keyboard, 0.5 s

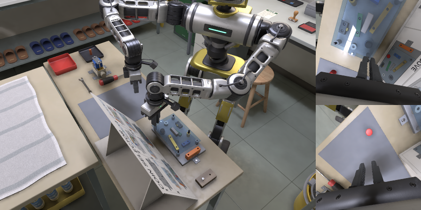R -99 707 775, 0 100 0, 18 0 -98, 18. L -10 740 610, 0 100 0, -66 0 -75, 7. Base. Camera 803, 0 73 69, 100 0 0

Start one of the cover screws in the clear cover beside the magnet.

L> a1 r8 s1 x7
